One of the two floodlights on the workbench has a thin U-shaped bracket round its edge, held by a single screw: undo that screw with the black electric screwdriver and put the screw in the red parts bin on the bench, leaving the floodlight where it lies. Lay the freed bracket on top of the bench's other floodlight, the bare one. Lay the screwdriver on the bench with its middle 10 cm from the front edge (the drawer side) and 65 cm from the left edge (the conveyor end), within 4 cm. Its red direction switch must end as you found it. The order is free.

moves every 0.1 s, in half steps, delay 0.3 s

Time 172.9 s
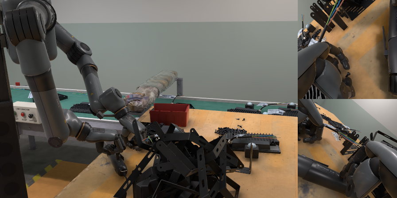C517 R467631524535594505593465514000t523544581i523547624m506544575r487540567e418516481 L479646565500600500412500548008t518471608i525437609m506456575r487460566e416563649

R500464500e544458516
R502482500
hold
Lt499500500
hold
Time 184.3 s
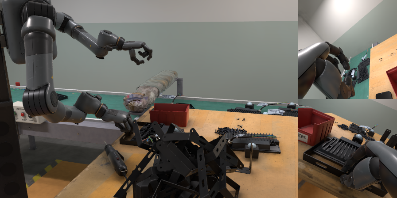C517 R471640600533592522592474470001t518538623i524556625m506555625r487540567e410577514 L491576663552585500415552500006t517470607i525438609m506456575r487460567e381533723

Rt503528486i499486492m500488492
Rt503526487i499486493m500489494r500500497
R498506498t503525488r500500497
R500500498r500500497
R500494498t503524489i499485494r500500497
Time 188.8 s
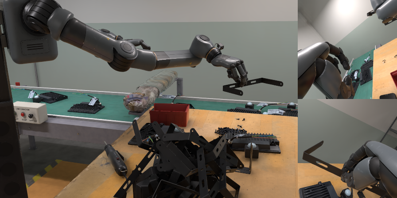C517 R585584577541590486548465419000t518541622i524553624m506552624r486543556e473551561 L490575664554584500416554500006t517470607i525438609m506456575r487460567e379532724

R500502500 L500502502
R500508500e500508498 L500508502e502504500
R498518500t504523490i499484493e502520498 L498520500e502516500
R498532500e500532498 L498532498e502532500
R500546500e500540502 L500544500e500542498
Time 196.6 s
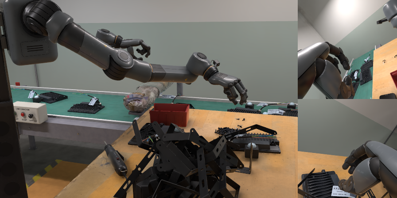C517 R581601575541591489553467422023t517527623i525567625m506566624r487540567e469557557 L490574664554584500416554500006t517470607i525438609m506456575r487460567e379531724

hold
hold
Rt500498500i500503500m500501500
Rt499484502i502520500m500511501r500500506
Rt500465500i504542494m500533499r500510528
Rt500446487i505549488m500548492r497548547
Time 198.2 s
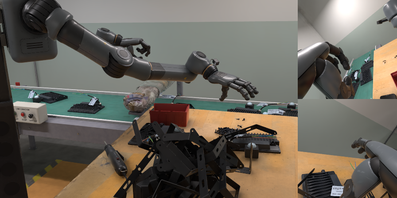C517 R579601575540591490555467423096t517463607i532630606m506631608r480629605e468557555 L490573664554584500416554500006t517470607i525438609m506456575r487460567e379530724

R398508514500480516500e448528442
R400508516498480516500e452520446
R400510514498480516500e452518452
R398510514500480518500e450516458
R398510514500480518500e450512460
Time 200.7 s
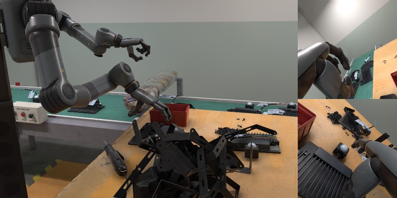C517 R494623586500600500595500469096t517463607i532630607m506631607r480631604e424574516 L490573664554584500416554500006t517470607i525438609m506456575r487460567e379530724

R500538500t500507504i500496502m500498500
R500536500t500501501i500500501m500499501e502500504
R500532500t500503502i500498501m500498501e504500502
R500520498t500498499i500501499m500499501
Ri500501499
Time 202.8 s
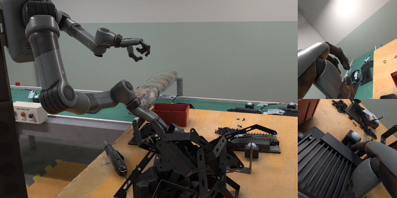C517 R495640586500600500595500468096t518478617i530618616m506616620r481615617e423576518 L490573664554584500416554500006t517470607i525438609m506456575r487460567e379530724

Rt500511504i500494502m500492501r500499500
Rt500518506i500490504m500490502r500497501
Rt500519507i500491504m500488503
Rt500518506i500492503m500487503
Ri500493503
Ri500493503
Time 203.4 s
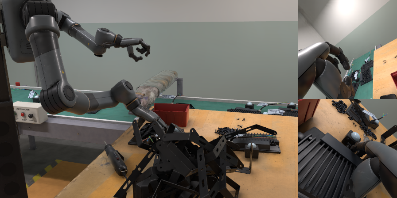C517 R495640586501600500595499468096t517478617i530615617m506615621r481615616e423576518 L490573664554584500416554500006t517470607i525438609m506456575r487460567e379530724

Ri500493503
R486504500
R466502502500496500500
R450502504500492500500
R444500504500486500500
R446500506500482500500
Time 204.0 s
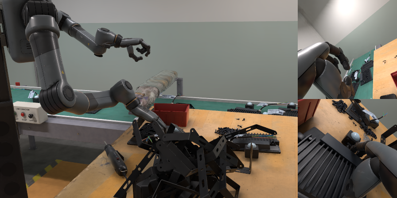C517 R494640586500600500595500468096t517479618i530615617m506615621r481615616e423576518 L490573664554584500416554500006t517470607i525438609m506456575r487460567e379530724

R450502508500476500500
R458502508500472500500
R466502506500470500500i500494502e502476470
R478502504500468500500e512474468
R488502500500466500500e516472470
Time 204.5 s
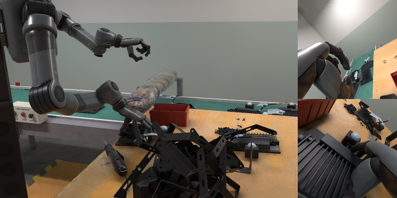C517 R480639588500600500599500485096t517479617i530614618m506615622r481614616e416574512 L490573664554584500416554500006t517470607i525438609m506456575r487460567e379530724

R496502500500464500500
R500502498500464500500
R504502498500464500500t499517506i501495502m500487503
R508502496500462500500
R514502494502462500500
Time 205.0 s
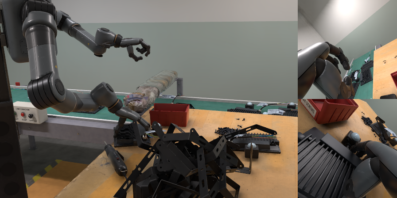C517 R476639589500600500599500515096t517478617i530614618m506615622r481614617e419567504 L490573664554584500416554500006t517470607i525438609m506456575r487460567e379530724

R518502492502464500500t498518506i501496502
R522502490500464502500i501496502
R526504490500462500500i501496501
R530504488500462500500i501496501
R532504486500464500500i501496501
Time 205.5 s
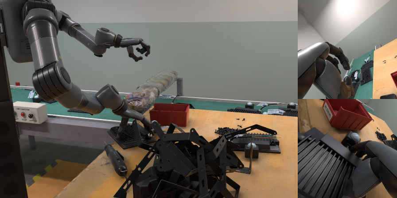C517 R478639588500600500588500547096t517478617i530613618m506614622r481613617e426558498 L490573664554584500416554500006t517470607i525438609m506456575r487460567e379530724

R534504484500464500500t497518505i501496501
R536504484500462500500i501496502
R538504484500462500500i501496502
R538504484500464500500t498517505i501496502
R536504482500464500500i501496502
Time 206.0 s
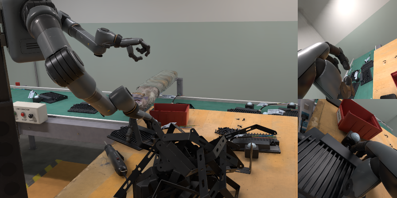C517 R486639585500600500567500574096t517478618i530613618m506614622r481613617e437547496 L490573664554584500416554500006t517470607i525438609m506456575r487460567e379530724

R534504478500464500500i501496502
R534504476500464500500i501496502
R532504476500464500500i501495502
R528502478500472500500i501495502
R518502486i502495502
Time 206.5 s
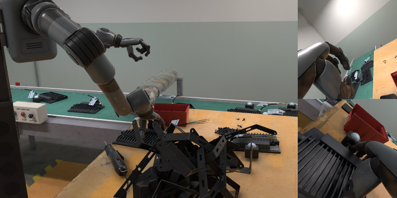C517 R494639581500600500539500592096t517478617i530614618m506614622r481613617e452534499 L490573664554584500416554500006t517470607i525438609m506456575r487460567e379530724

R508502494500496500500i502496502r500499501
Ri502496502
Ri502496502r500498501
Rt499508503i501497501m500493502r500499500 Lt500505501i501495500
Rt500499500i500499500m500499500r500500499 Lt500509499i501489499
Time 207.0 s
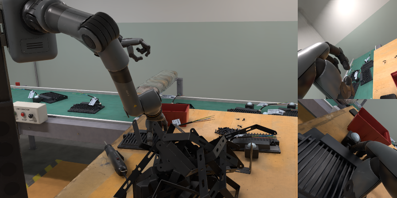C517 R498639578500600500524500597096t516479617i530614618m506614622r481614617e462524506 L490573664554584500416554500006t517470607i525438609m506456575r487460567e379530724

Ri500501499m500501499r500501499 Lt500515501i501484500
Rt500498500i500502499m500502499r500502499 Lt500515507i501483508
Rt500498499i500502498m500503498r500503498 Lt500517514i501482516
Rt500496498i500503498m500503498r500503498 Lt500519514i501486513
Rt500494495i501508494m500506494r499508495 Lt500519509i501484507
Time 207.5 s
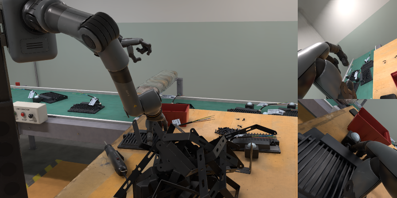C517 R498640578500600500524500597096t516477617i530616617m506615621r481614616e462524506 L490573664554584500416554500024t517481608i527425609m506456575r487460567e379530724

Rt501495497m500509492r499507495 Lt500517502i501485501
Rt501496497i500504497m500507494
Ri500500501m500503498 Lt500506498
Lt500503499
Rt500499499
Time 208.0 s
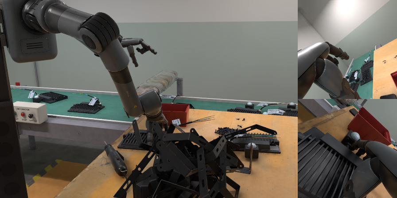C517 R498640578500600501523500597096t517474616i531623611m506624614r480623611e462524506 L490573664554584500416554500066t517509623i529397625m506456575r487460567e379530724

Rt500499499
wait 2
Ri500501499
Rt500500498i500502498m500500499r500501499
hold
Rt500500499
hold
R500490502
R500472502
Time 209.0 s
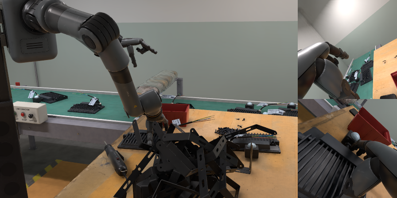C517 R498640578500600501523499597096t517469611i531623612m506625613r480624609e462524506 L490573664554584500416554500070t517513622i529396624m506456575r487460567e379530724

R500458500i500502498
R500456498i500501500
R498442500t500496497i500503497m500504497r500504497
R498416500
R496406498502502500500t500494496i501504496m500506495r499505496
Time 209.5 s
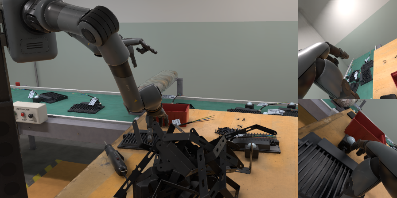C517 R498633578500600501523499597096t517469610i531625611m506625613r480625609e462520505 L490573664554584500416554500070t517513622i529396624m506456575r487460567e379530724

R486414496508508498500
R480436496510510496500m500502498
R482468496508508496500r500501499
R488488496506504498500
R492494496506504498500
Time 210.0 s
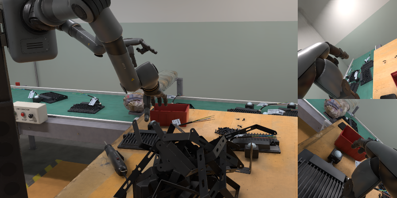C517 R497612578502600504527495596096t517464607i532629607m506631607r480630605e458503501 L490573664554584500416554500070t517513622i529396624m506456575r487460567e379530724

R492492500506504498500
R488492498506504498500
R490490498506506496500
R488492498
R488490498506504498500
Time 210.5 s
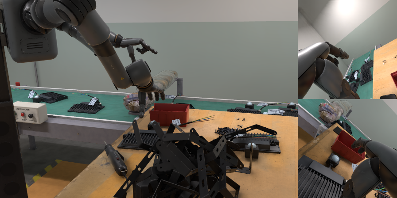C517 R494608577505599510531489594096t517463606i532629606m506631607r480631604e449504494 L490573664554584500416554500070t517513622i529396624m506456575r487460567e379530724

R490488498508506496500
R486488496508508496500
R482484494510508496500
R482484494510510496500
R482484494510510494500
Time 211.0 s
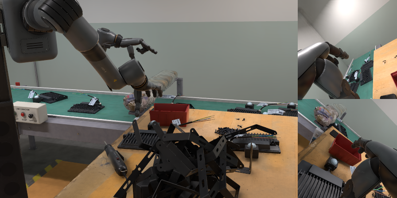C517 R491605577508599515535484592096t517463606i532629606m506631607r480631604e440508489 L490573664554584500416554500070t517513622i529396624m506456575r487460567e379530724

R480482494512510494500
R468474492518516492500
R456464488524522488500
R452458486526524486500
R456462488522522488500
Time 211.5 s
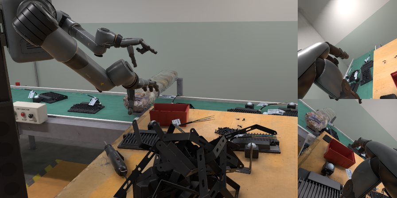C517 R486600575515596525543471586096t517463606i532629606m506631607r480631604e425515483 L490573664554584500416554500070t517513622i529396624m506456575r487460567e379530724

R476478494514512494500
R494494500
hold
hold
R498500500500500500500
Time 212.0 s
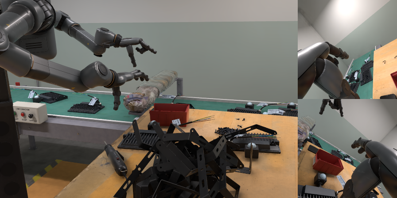C517 R476591572528588538553453571096t517463606i532629606m506631607r480631604e391526482 L490573664554584500416554500070t517513622i529396624m506456575r487460567e379530724

hold
hold
hold
hold
hold
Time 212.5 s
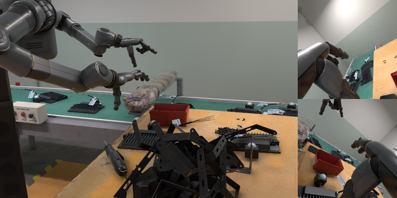C517 R476591572528588538553453571096t517463606i532629606m506631607r480631604e391526482 L490573664554584500416554500070t517513622i529396624m506456575r487460567e379530724

hold
hold
hold
hold
hold
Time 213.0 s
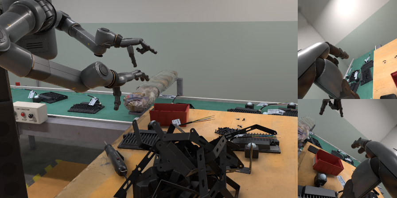C517 R477591572528588538553453571096t517463606i532629606m506631607r480631604e391526482 L490573664554584500416554500070t517513622i529396624m506456575r487460567e379530724

hold
hold
hold
hold
hold
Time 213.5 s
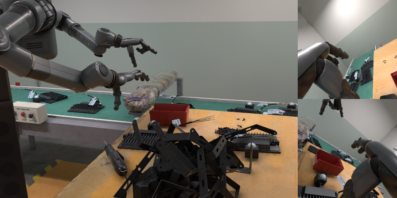C517 R477592572528588538553453571096t517463606i532629606m506631607r480631604e391526482 L490573664554584500416554500070t517513622i529396624m506456575r487460567e379530724

done
